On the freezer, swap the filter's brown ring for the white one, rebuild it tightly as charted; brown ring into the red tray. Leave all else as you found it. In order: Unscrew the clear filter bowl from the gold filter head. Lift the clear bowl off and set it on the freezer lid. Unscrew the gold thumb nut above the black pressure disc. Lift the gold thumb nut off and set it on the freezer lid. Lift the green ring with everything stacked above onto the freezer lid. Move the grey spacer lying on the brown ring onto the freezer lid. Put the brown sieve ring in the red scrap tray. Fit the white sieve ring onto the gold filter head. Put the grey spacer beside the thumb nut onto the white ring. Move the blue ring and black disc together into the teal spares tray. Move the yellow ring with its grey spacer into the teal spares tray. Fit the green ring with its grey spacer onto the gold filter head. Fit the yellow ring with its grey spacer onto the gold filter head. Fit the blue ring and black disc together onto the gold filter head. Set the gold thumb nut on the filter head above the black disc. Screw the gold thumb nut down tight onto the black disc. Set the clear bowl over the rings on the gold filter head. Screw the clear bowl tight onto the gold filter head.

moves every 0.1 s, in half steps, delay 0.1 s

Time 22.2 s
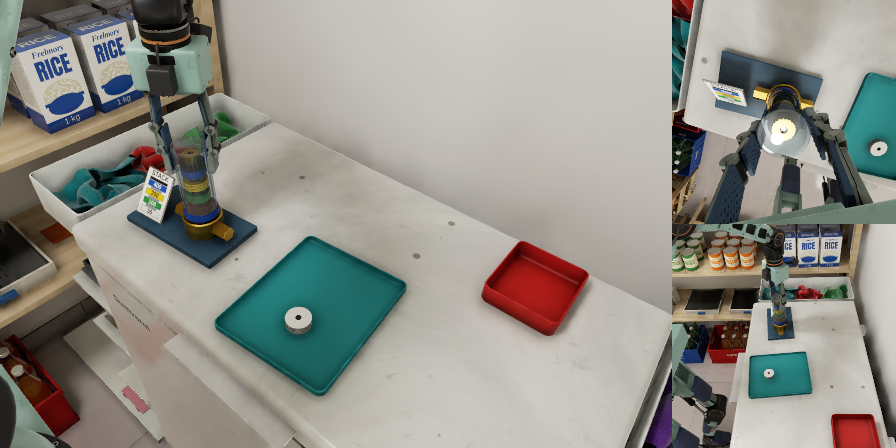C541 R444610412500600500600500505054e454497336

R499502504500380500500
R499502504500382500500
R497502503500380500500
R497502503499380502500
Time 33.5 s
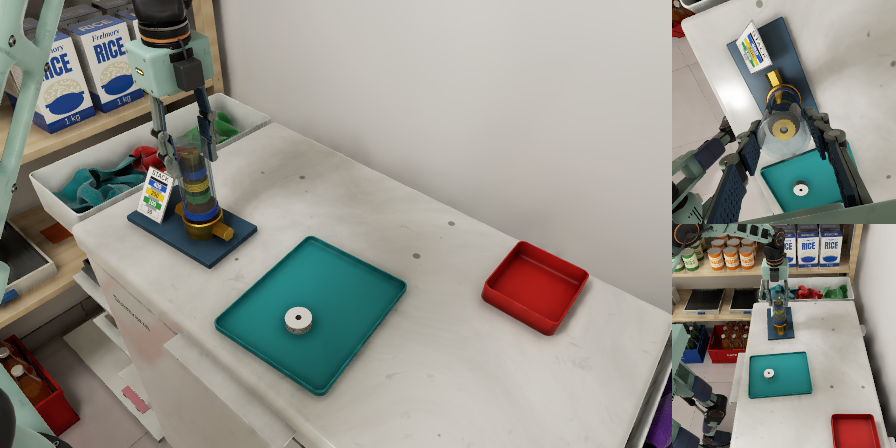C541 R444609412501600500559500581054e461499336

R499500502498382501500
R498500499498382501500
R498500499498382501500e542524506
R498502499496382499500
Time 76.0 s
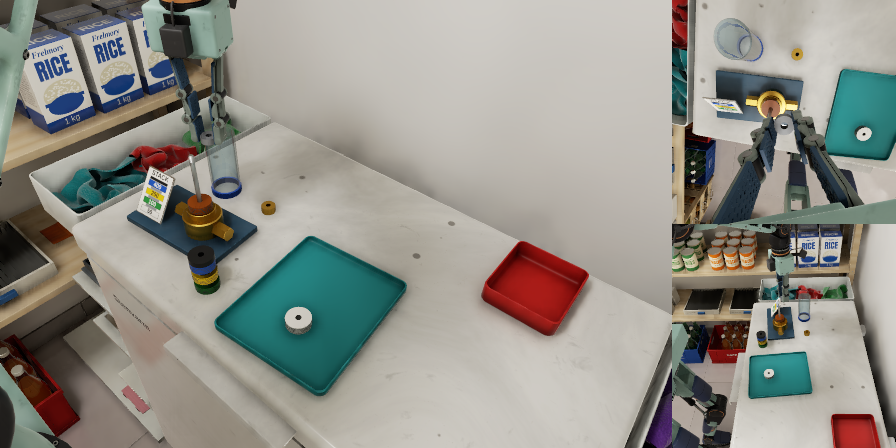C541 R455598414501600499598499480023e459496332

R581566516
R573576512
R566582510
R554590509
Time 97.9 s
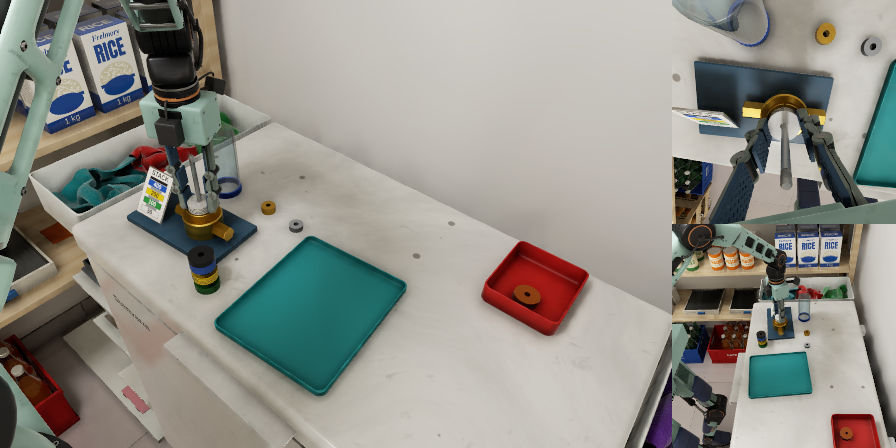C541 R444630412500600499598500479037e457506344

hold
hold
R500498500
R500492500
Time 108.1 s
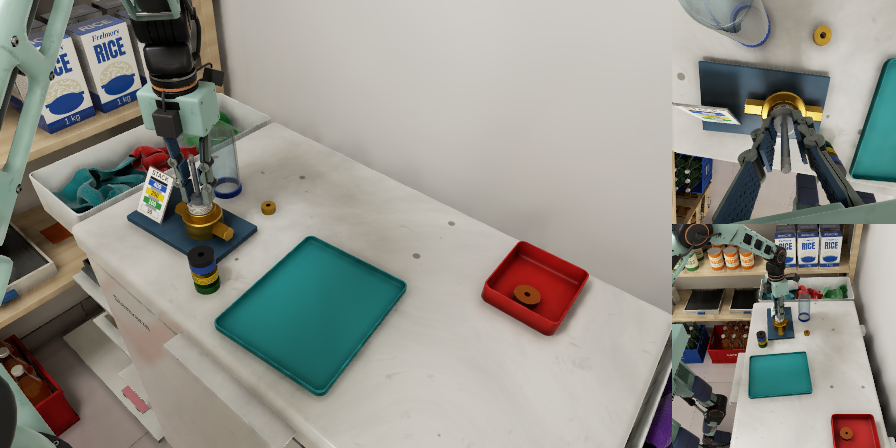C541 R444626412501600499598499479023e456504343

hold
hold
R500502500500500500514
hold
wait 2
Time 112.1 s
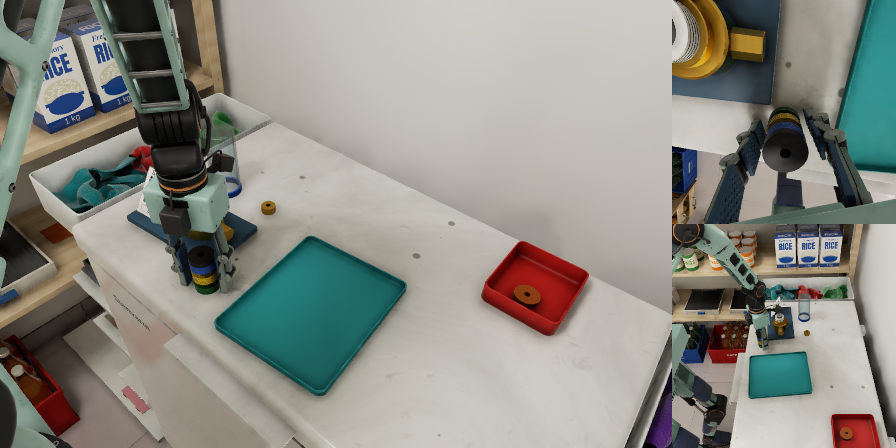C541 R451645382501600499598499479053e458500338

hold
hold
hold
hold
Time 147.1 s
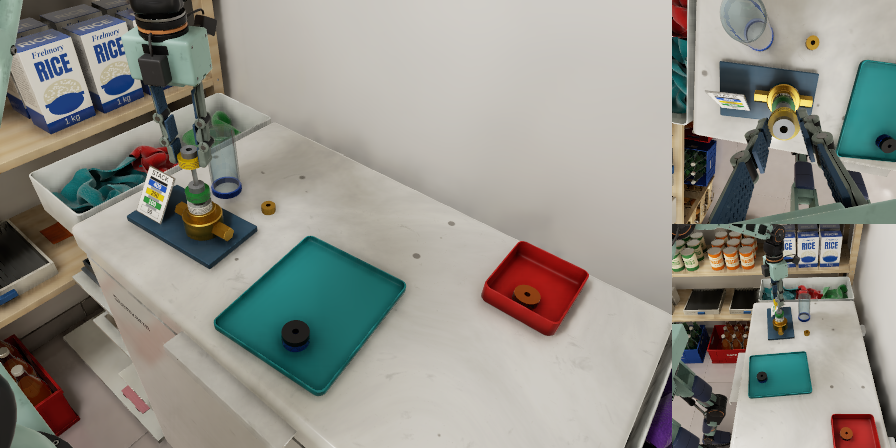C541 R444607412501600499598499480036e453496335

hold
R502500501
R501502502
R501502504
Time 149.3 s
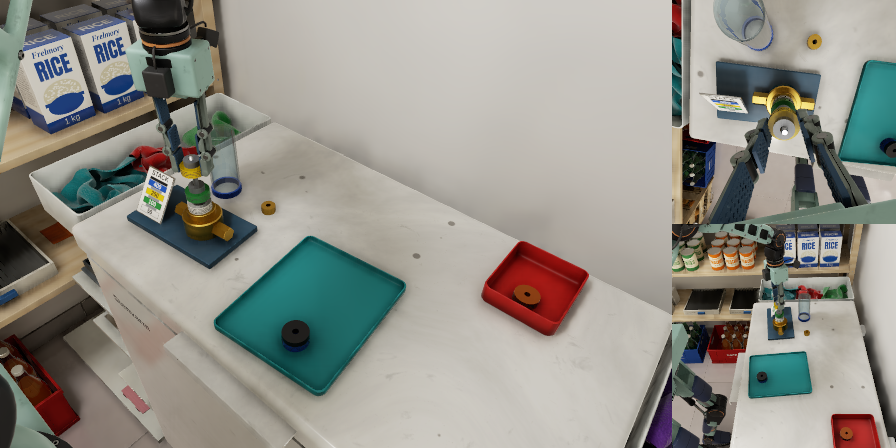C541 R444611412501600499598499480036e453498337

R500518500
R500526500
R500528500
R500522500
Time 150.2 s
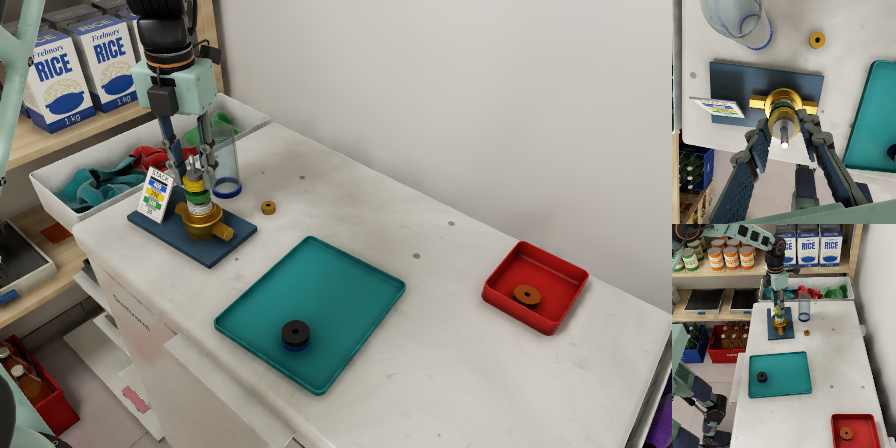C541 R444618412501600499598499480036e454500339

hold
hold
hold
hold
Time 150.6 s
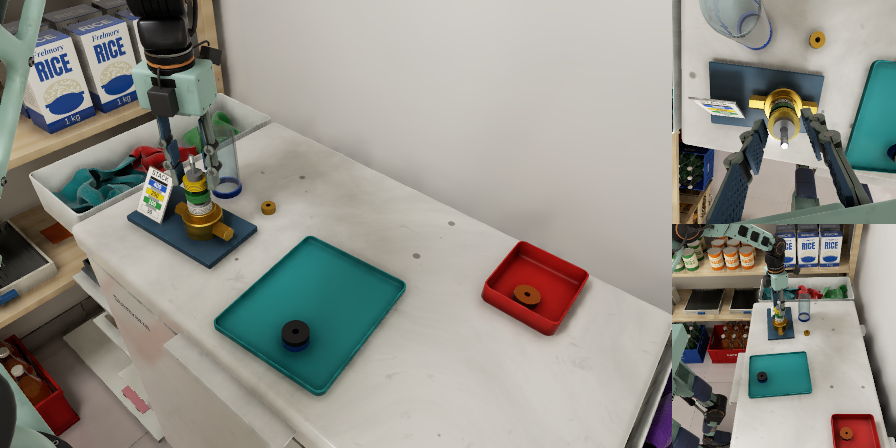C541 R444618412501600499598499479051e454500339

hold
R500496500
R500488500
R500474500
R500458500
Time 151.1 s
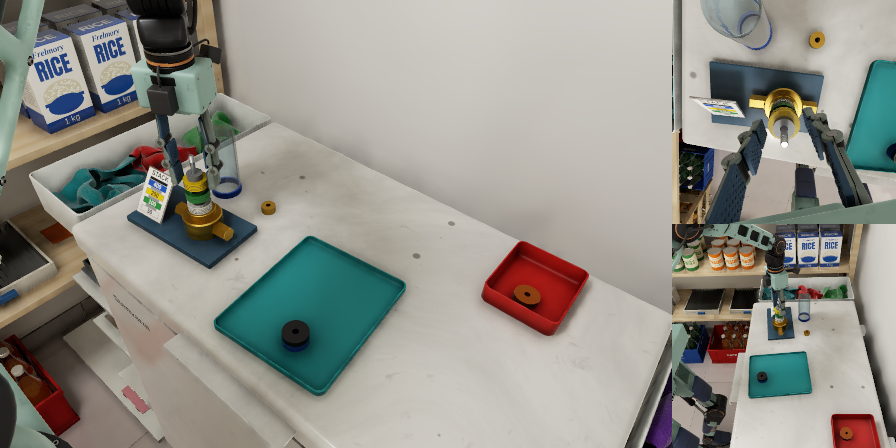C541 R444617412501600499598499480051e454499339

R506454479500498500503
R520462445500494500500
R531482417500492500500
R537504406500490500500
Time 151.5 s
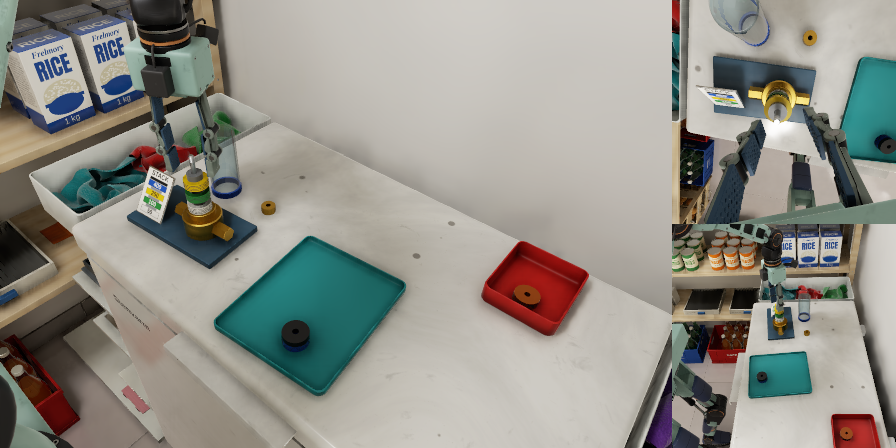C541 R446608407501600500598499482054e454494331

R540522407498490501500
R546530409498490501500
R553532413498490499500
R558534419498490499500
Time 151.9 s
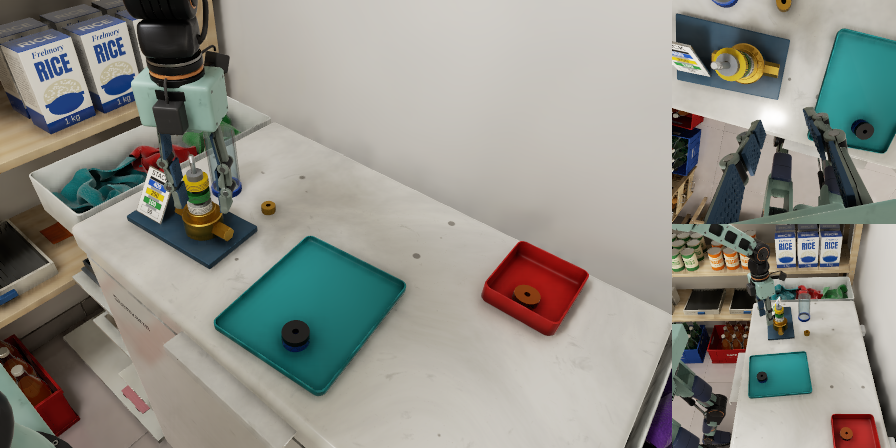C541 R455612387500600500599500489054e455486318

R565538423498490499500
R571540431498490499500
R574544436498488499500
R577546441498490499500
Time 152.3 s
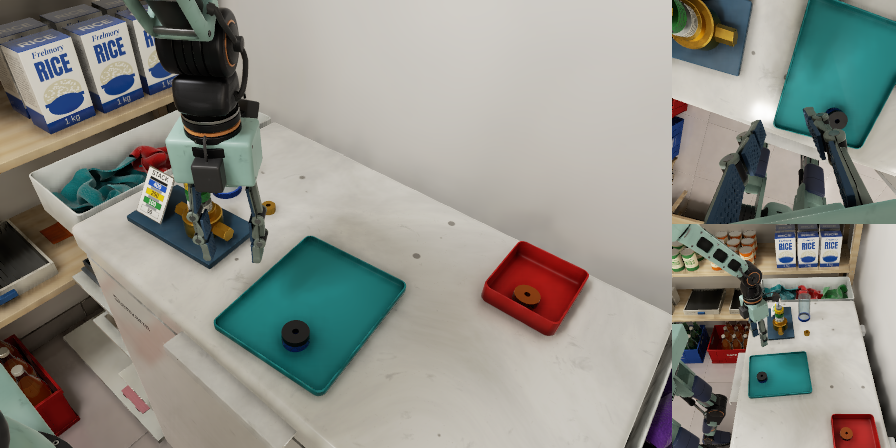C541 R468619370501600500600499496054e459484312

R575550448500490500500
R571554453500490500500
R555550466499492498500
R530542483
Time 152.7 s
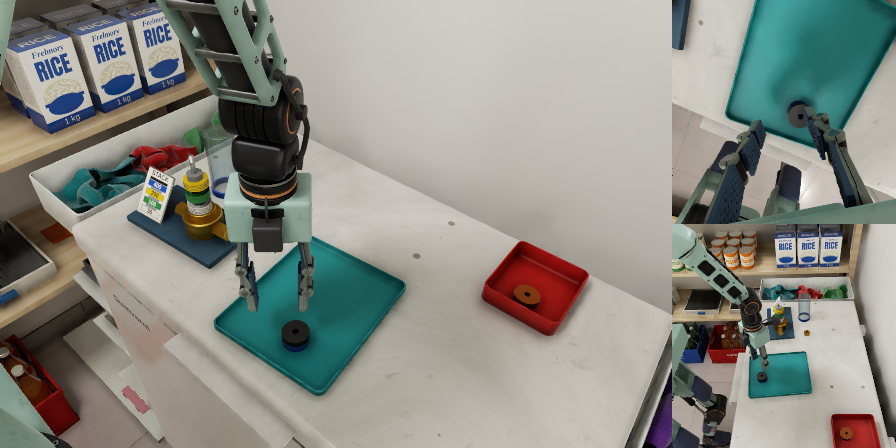C541 R484630358500600500600500505054e469487312

R509528496
R500512500
hold
R500498500500500500500
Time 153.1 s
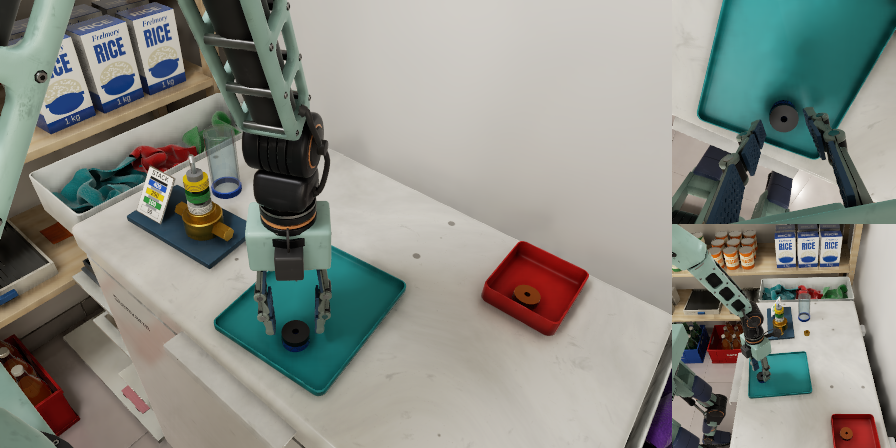C541 R488637356501600499600499506054e473490315

hold
R500500500
R500508500
R501524502
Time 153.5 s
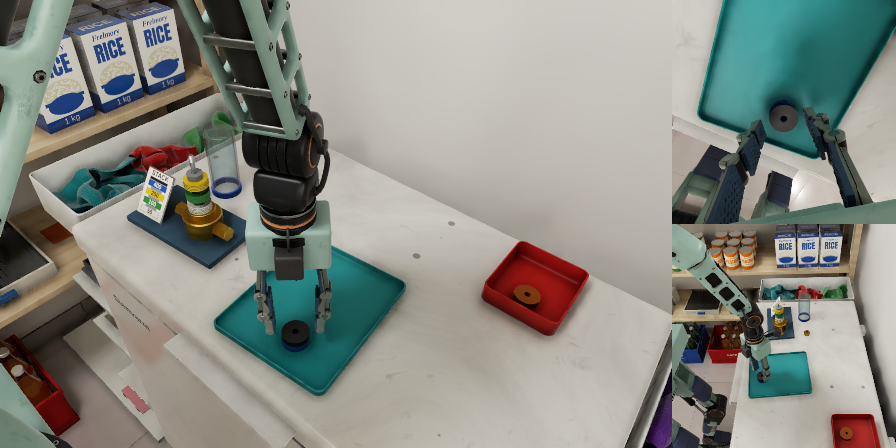C541 R488637356501600499600499506054e473490315

R501534502
R501536502
R500528500
hold
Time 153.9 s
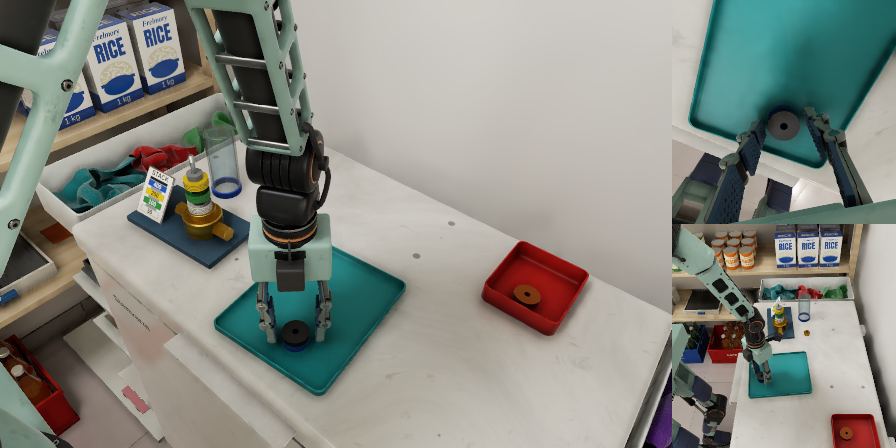C541 R488643356501600499600499506054e475494319

hold
hold
R500500500500500500472
hold
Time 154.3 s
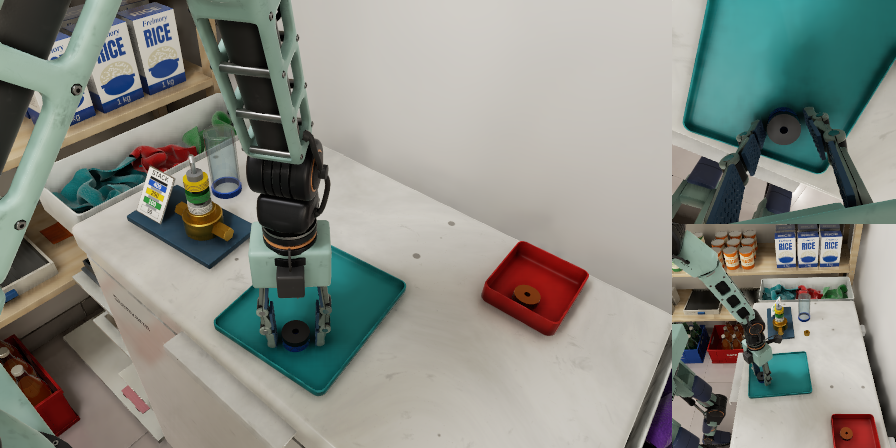C541 R488644356501600499600499506054e476495321

hold
hold
hold
hold
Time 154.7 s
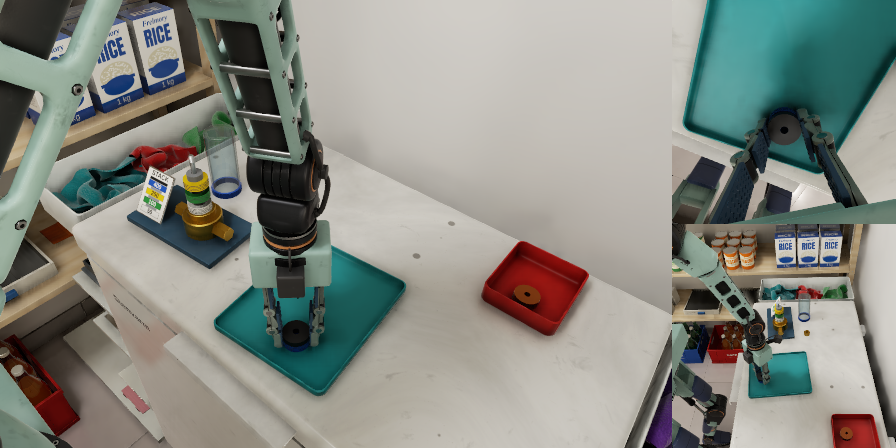C541 R488645356501600499600499506036e476495321

hold
hold
R500486500
R498470501
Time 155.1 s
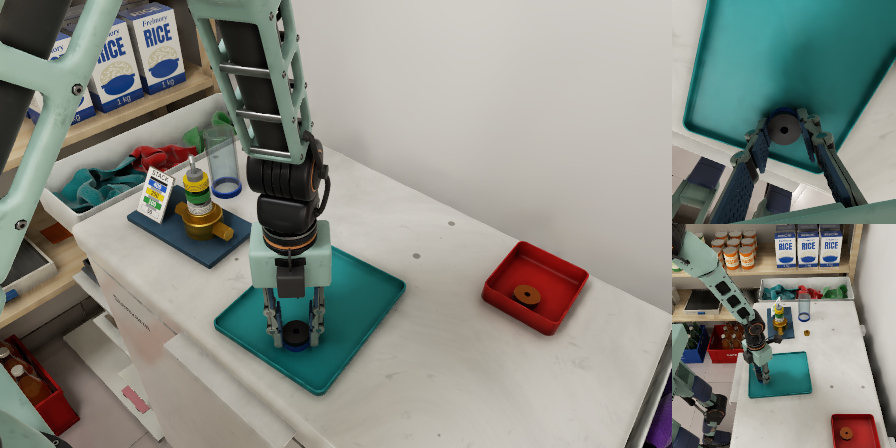C541 R488644356501600499600499506036e476495321

R485446517500504500500
R472430534500506500500
R459424551500508500500
R452430559500510500500
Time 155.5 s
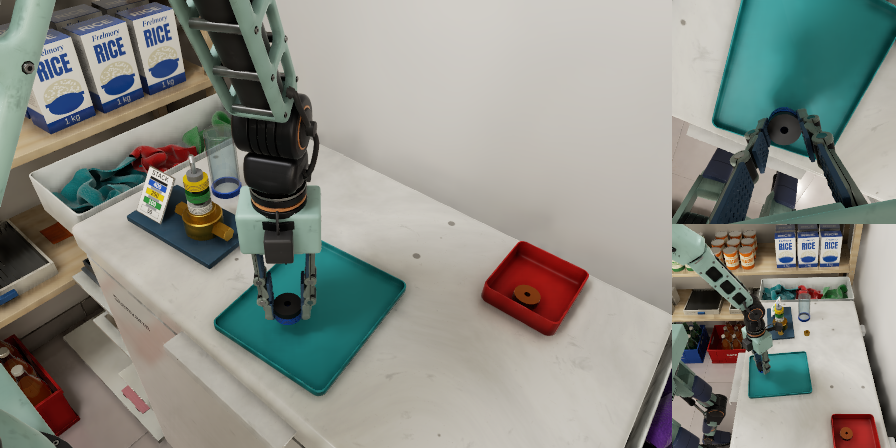C541 R484632361501600499600499503036e470489315

R448434566500510500500
R446438566499510502500
R443440569501510502500
R445442572502510501500
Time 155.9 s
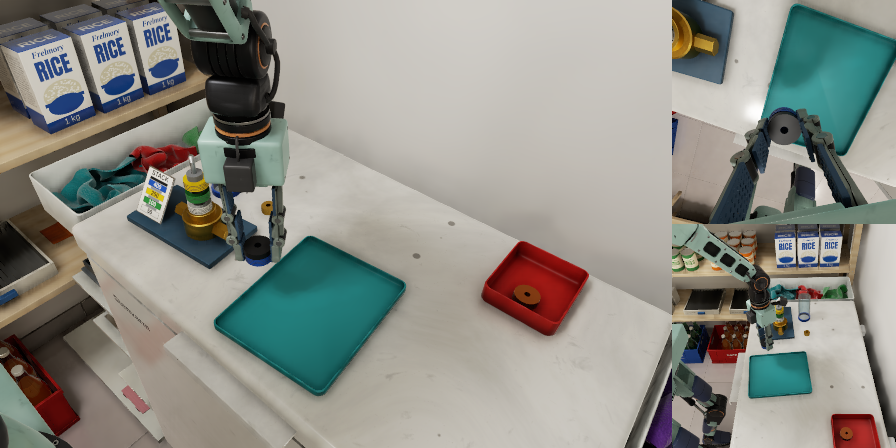C541 R473618375501600499600499495036e461486314

R443444571500508500500
R442448573500508500500
R442452573500510500500e492512529
R442454575502510501500
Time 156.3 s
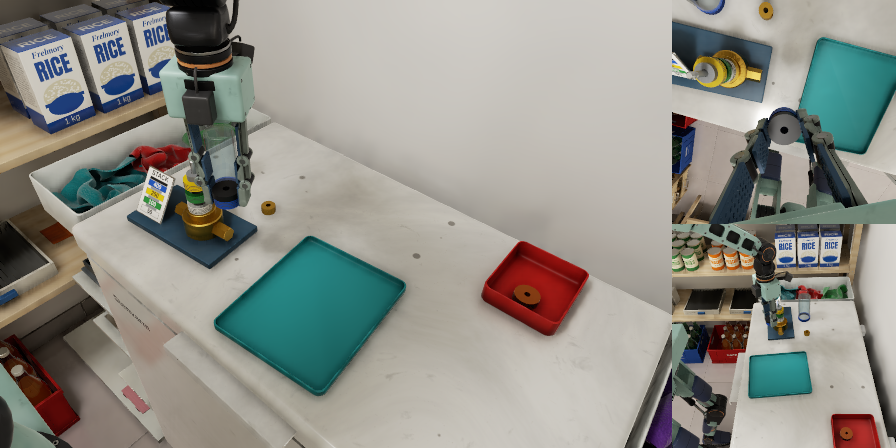C541 R461606391501600499599499489036e456486318

R441458577502510501500
R440466574502510501500
R447488564502508501500
R461508549502506501500
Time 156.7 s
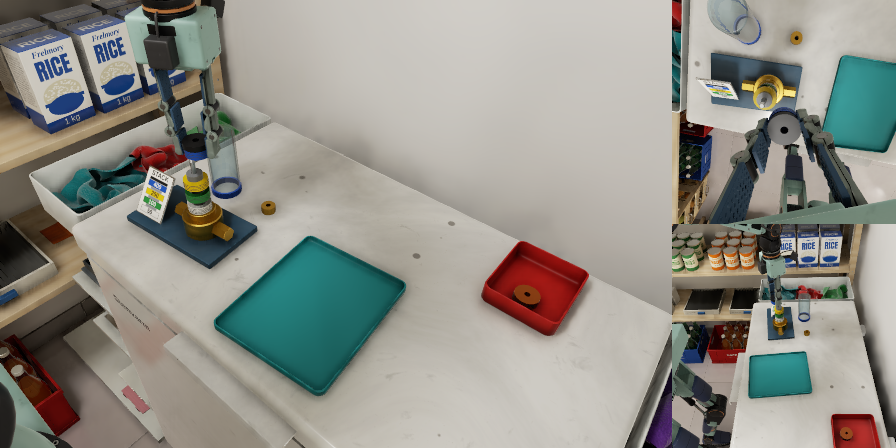C541 R448598408501600499598499481036e454490327

R480522528
R493524510
R500516500
hold
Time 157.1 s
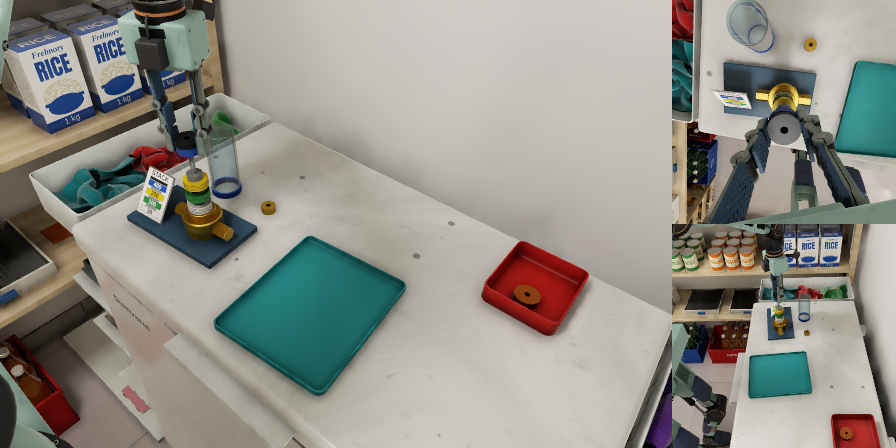C541 R444602413501600500598499479036e453495333

hold
hold
R500502500
R500506500
R498510499
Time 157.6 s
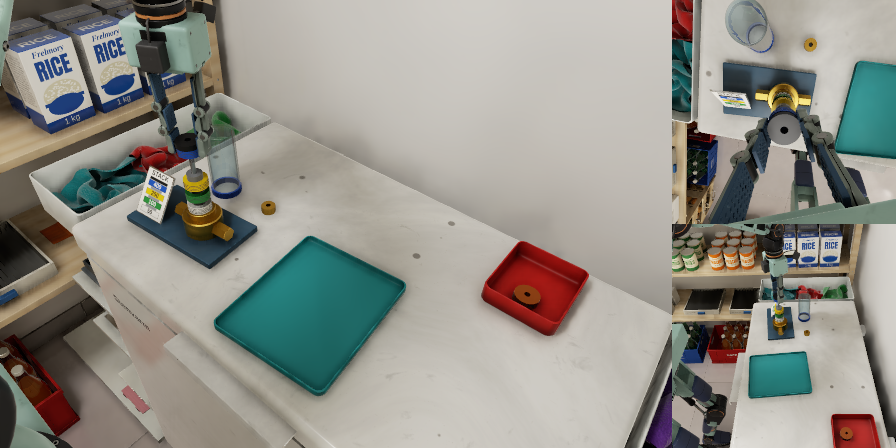C541 R444602412501600500598499479036e453495333

R498512499
R500512500
R502512501
R500512500
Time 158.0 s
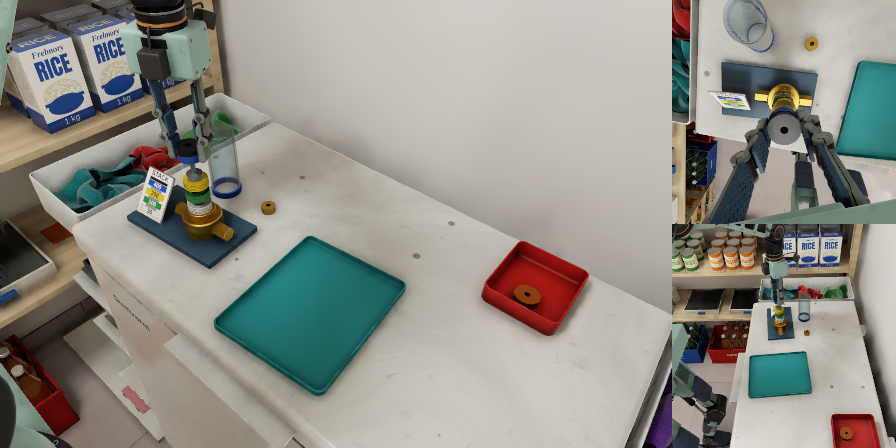C541 R444605412501600500598499479036e453495334

R500512500
R500510500
R500510500
R500512500
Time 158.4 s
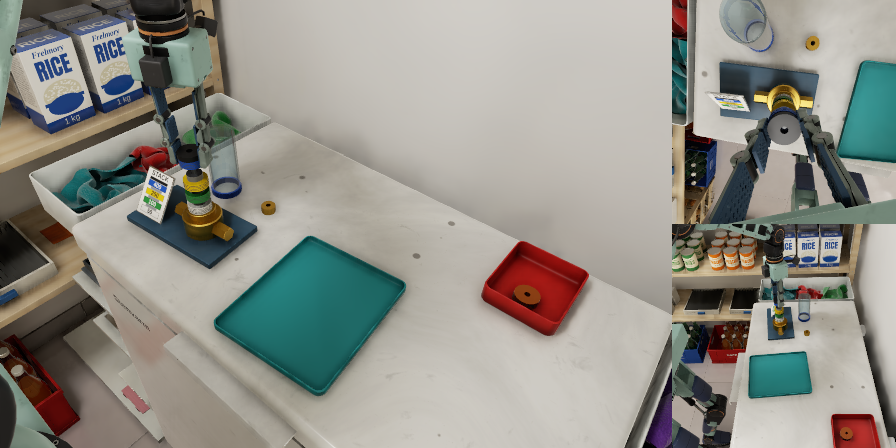C541 R444607412501600500598499479036e453496335

R500512500
R502512501
R502512501
R500512500
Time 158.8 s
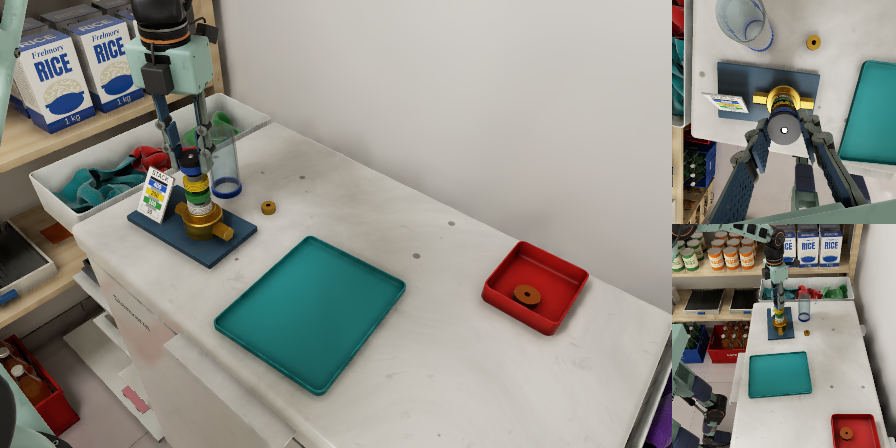C541 R444610412501600500598499479036e453497336

R500510500
R500508500
hold
hold
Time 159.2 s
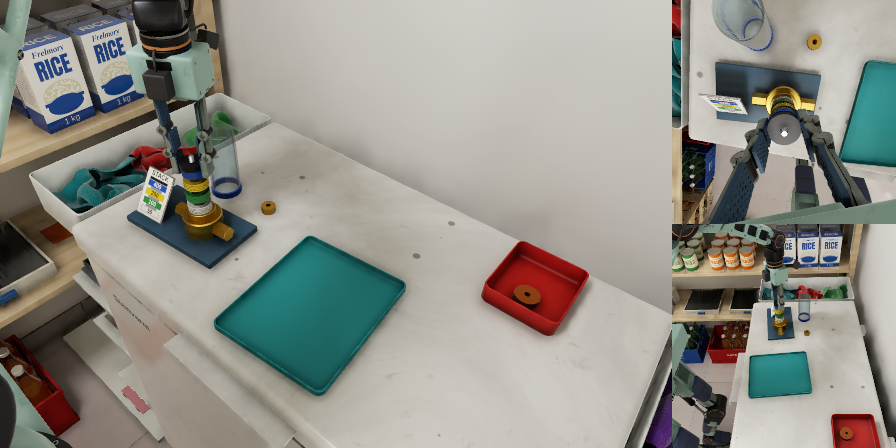C541 R444612412501600500598499479036e453498337

R500500500500500500515
hold
hold
hold
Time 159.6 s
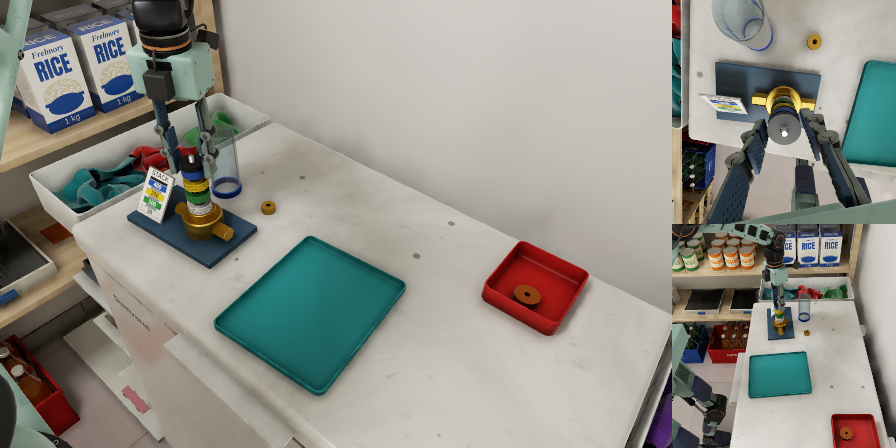C541 R444612412501600500598499479051e453498337

hold
R500492500
R500482500
R500468500
R506456502500496500489
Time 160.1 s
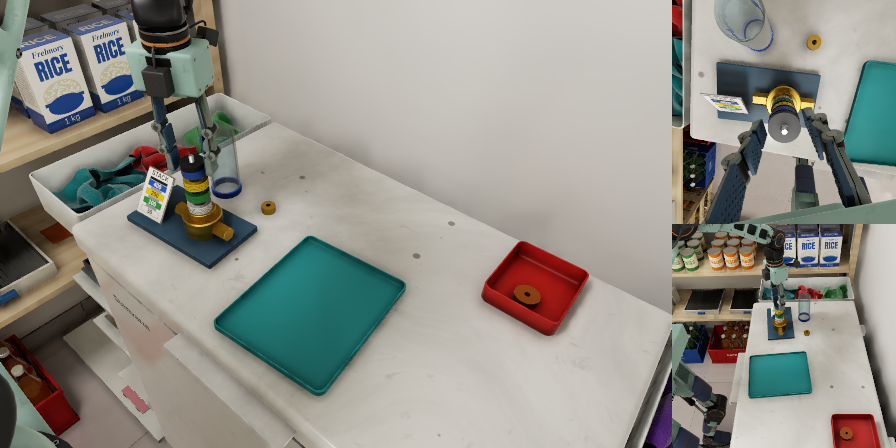C541 R444610412501600500598499479051e453497336

R533450522500476500500
R563458543498454501500
R582490556498444501500
R587520562500442500500
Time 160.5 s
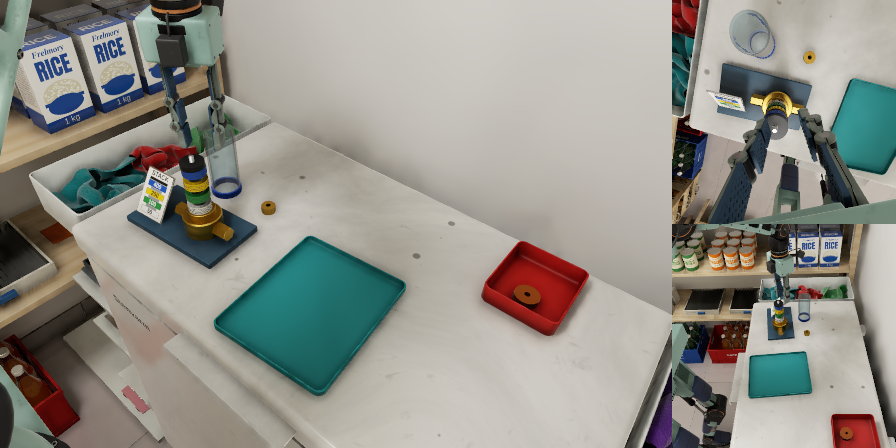C541 R451600417501600500600499497040e457497336

R579550558500440500500
R566574546500440500500
R540596528500442500500
R517608513501442498500
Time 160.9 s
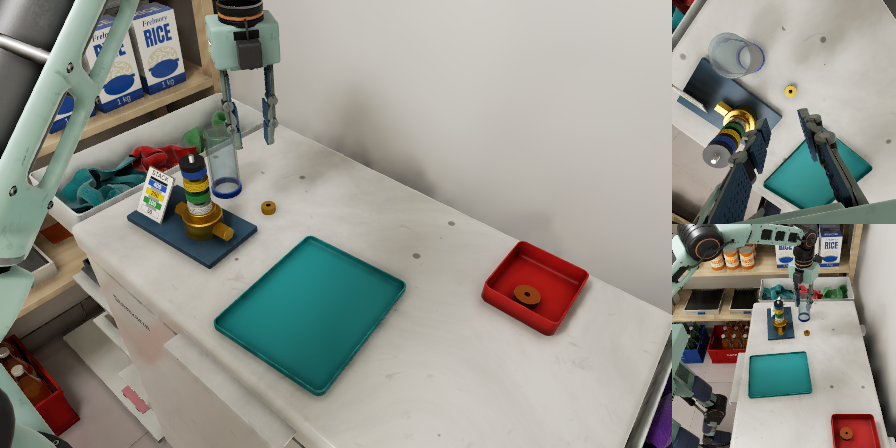C541 R468610428500600499592500540040e467511345

R503612505502442499500
R498606501502446501500
R500582500500462500500
R500550500501480498500
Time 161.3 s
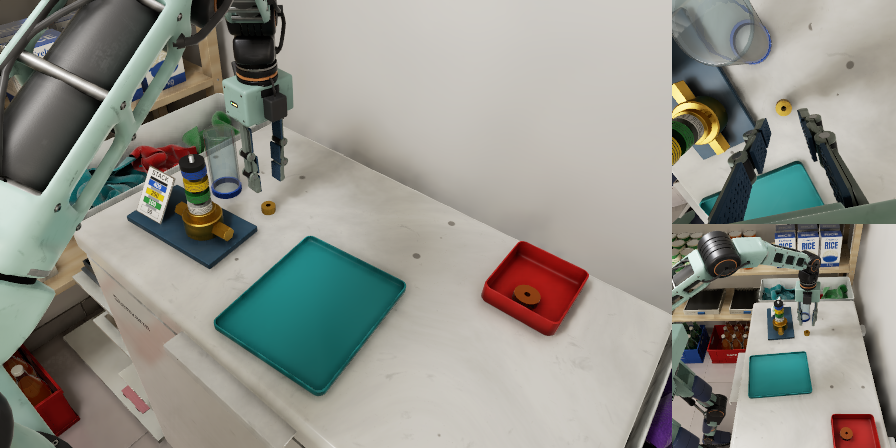C541 R470633430500600499567501574040e472523352

R498522499
hold
R500500500
hold
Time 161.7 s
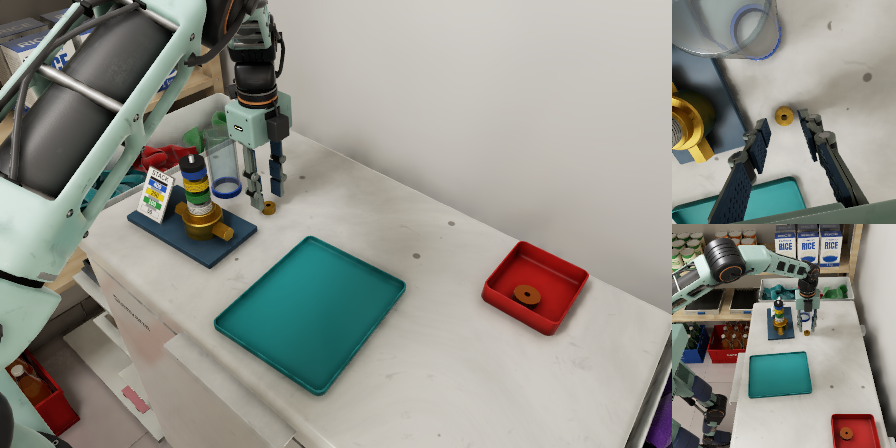C541 R470640430501600499560500580040e473526353

R500502500
R499510502
R499520502
R499526502
R500524500
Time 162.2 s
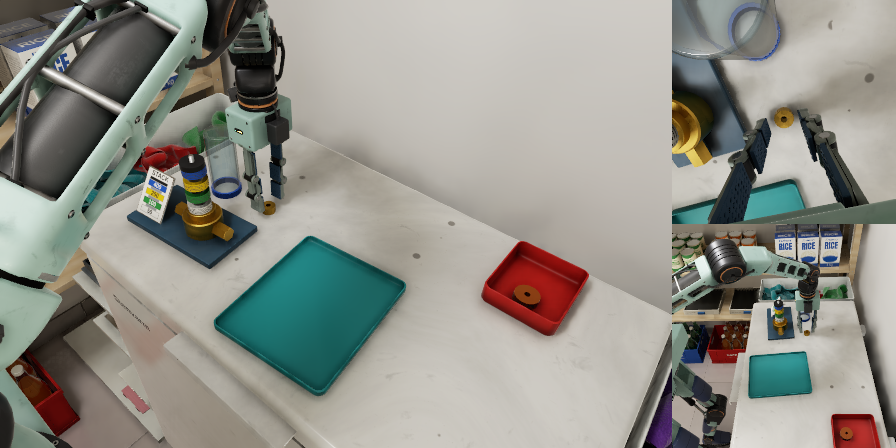C541 R470642430501600499560500580040e473528354

R498516499
hold
hold
R502498501502500501473
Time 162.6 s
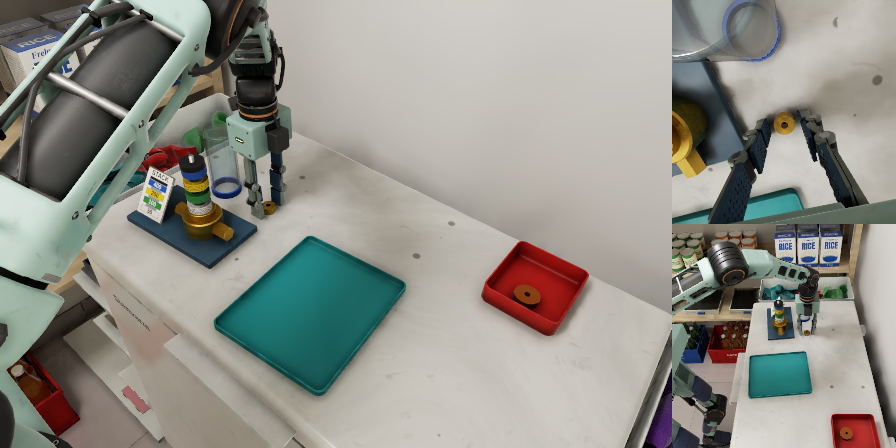C541 R470645430501600499560500580040e473530355

hold
R500500500
hold
hold
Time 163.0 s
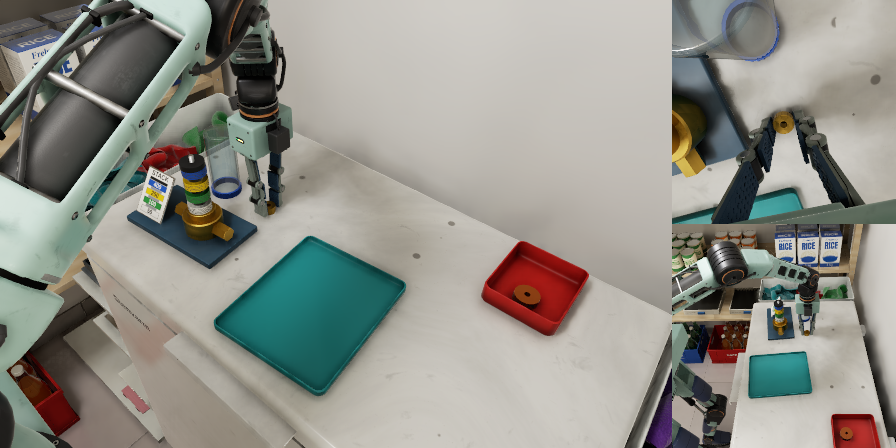C541 R470645430501600500560499580024e473529355

hold
hold
hold
R500486500
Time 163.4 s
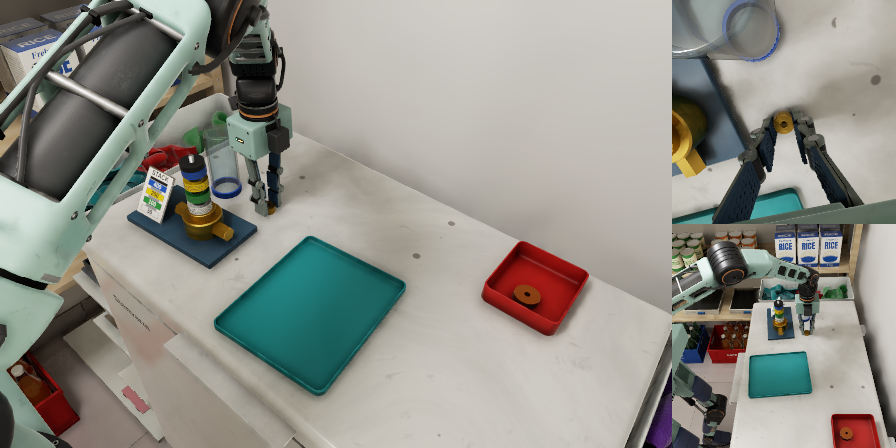C541 R470645430501600500560499580023e473529355

R500468500498494501500
R500440500498470501500e513480483
R499416498500444500500
R495400495500430500500
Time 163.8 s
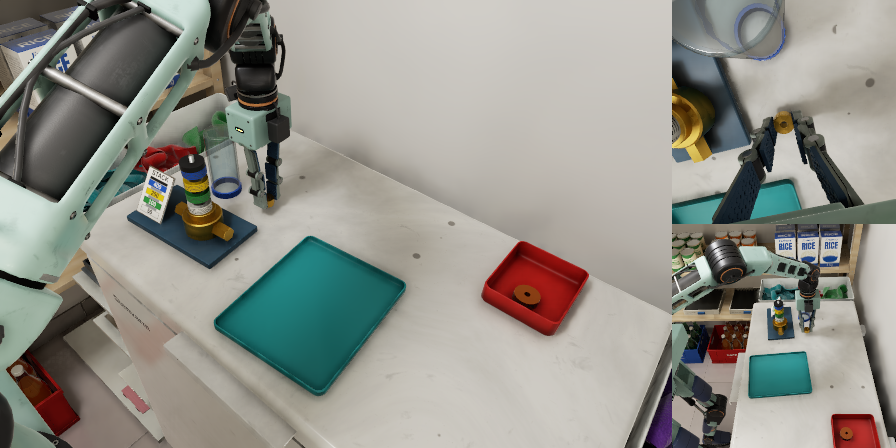C541 R469638430500600499552501585023e474527353

R487398488498424499500
R476402483498422499500
R468406474498422501500
R455410467498420501500
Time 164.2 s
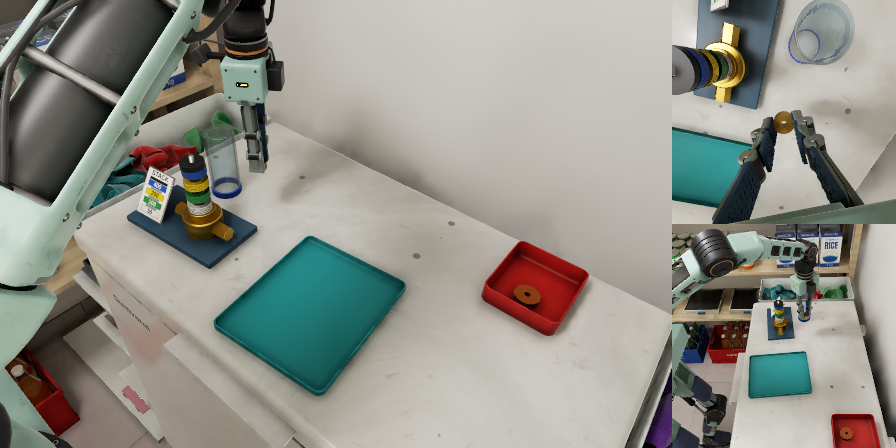C541 R467617428501600500500500600023e475516346

R445420460498422499500
R432436454498422499500
R429454451498424501500
R436486455498432501500e504482478
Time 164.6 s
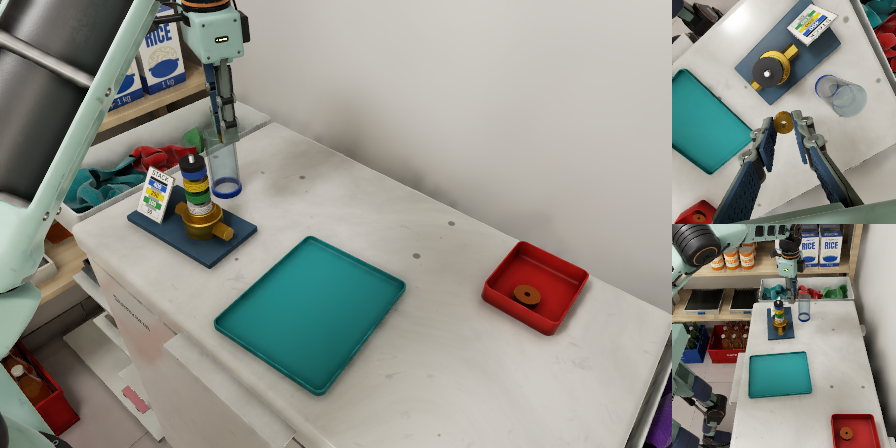C541 R455599420501600500444501583023e474506337

R451514466498446501500
R474528482498470501500
R490526493
R500516500500498500500
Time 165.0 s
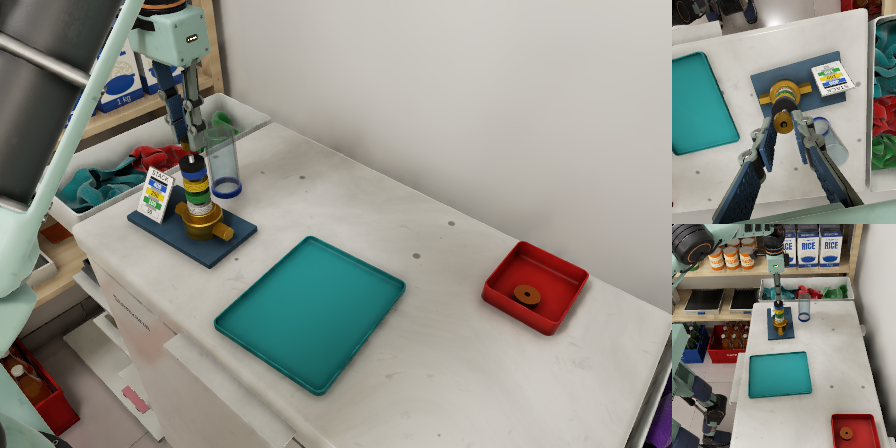C541 R444600412501600499416501555023e474503334

hold
R500500500
hold
R500500500
R500504500
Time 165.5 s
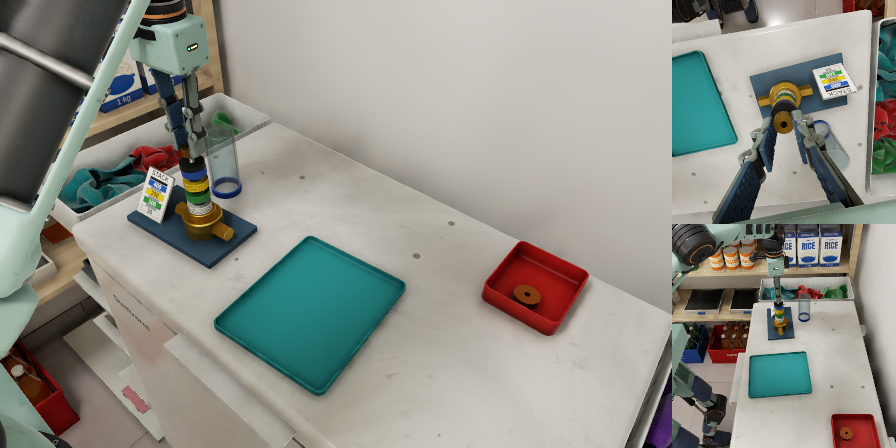C541 R444602412501600499416501554023e475504335

R500508500
R500510500
R500512500
R500512500
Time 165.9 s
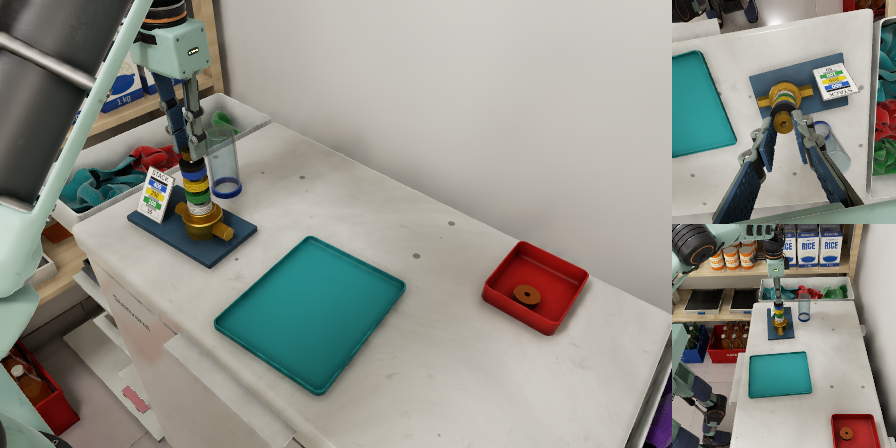C541 R444604412501600499416501554023e475505335

R502510499
hold
hold
R500508500500550500500
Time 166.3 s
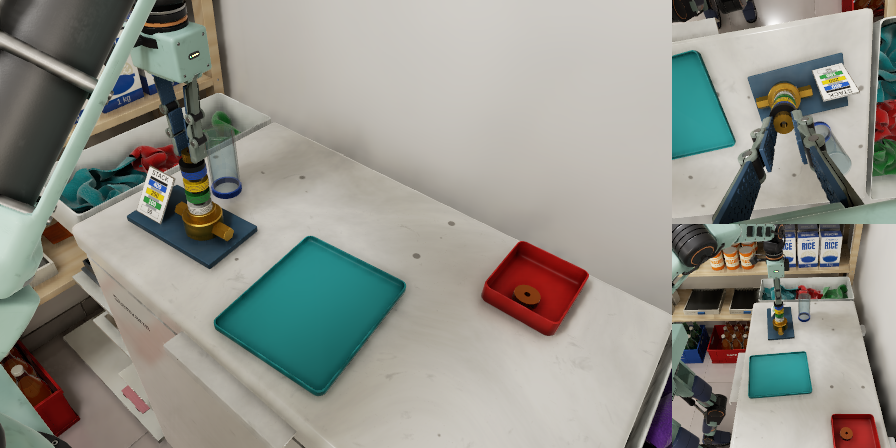C541 R444604412501600500416501554023e475505335

R500508500500598500500
R500508500501616498500
R500508500501620498500
R500508500500620500500
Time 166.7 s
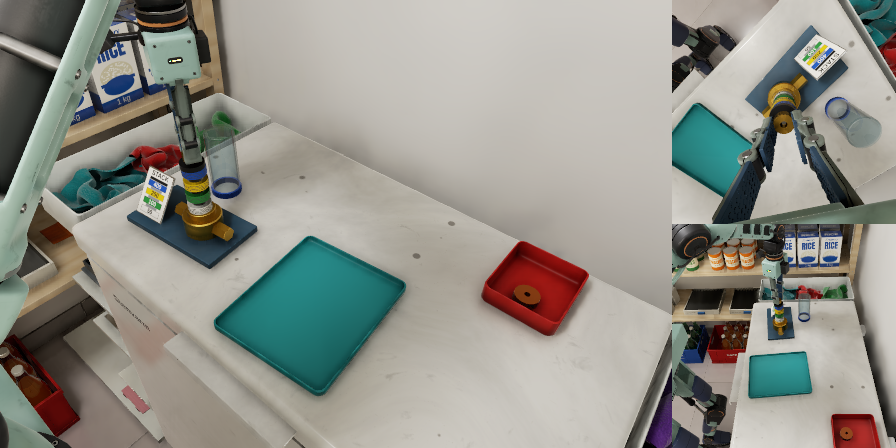C541 R444604412501600500468501595023e470502335

R500508500500620500500
R500508500501618498500
R500508500501618498500
R500508500502620499500
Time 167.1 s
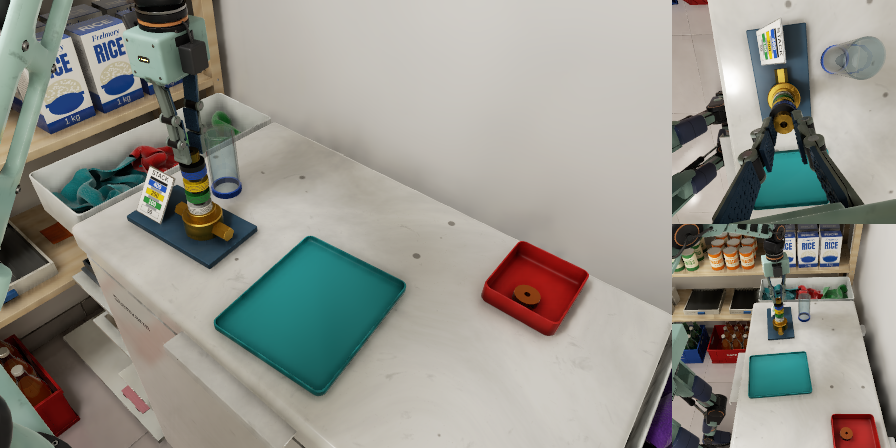C541 R444605412501600499552501585023e463498335

R500508500502620499500
R500508500501620498500
R500508500500620500500
R502508501501618498500
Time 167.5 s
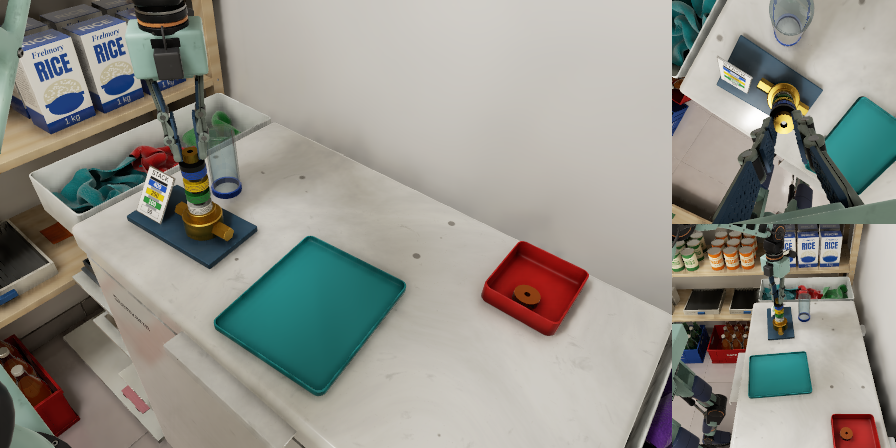C541 R444605412500600499599500513023e455496334

R502508501501620498500e477498502
R502508501501618498500
R502508501501620498500
R502508501501618498500
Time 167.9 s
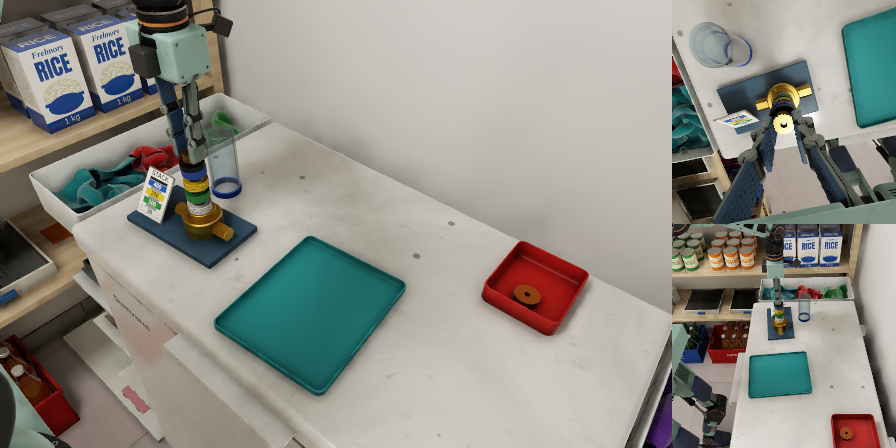C541 R444605412500600499574499432023e450495334

R502508501501618498500
R502508501501620498500
R502508501501620498500
R502508501501620498500
